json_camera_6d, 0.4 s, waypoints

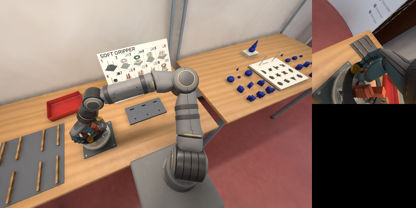R -298 144 555, 0 59 80, -88 38 -28, 27, tips 11 18 105, 20 58 105, 5 56 104. Base. Camera 663, 0 -59 -80
{"arm": {"position": [-0.298, 0.144, 0.555], "rotation": [0.468, 0.711, -0.525, -0.883, 0.377, -0.278], "gripper": 0.027, "thumb": [0.011, 0.018, 0.105], "index": [0.020, 0.058, 0.105], "middle": [0.005, 0.056, 0.104]}, "base": [0.000, 0.000, 0.000]}

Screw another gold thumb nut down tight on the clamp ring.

{"arm": {"position": [-0.266, 0.159, 0.544], "rotation": [0.467, 0.713, -0.523, -0.884, 0.374, -0.281], "gripper": 0.024, "thumb": [0.015, 0.022, 0.104], "index": [0.020, 0.058, 0.105], "middle": [0.006, 0.058, 0.105]}, "base": [0.000, 0.000, 0.000]}
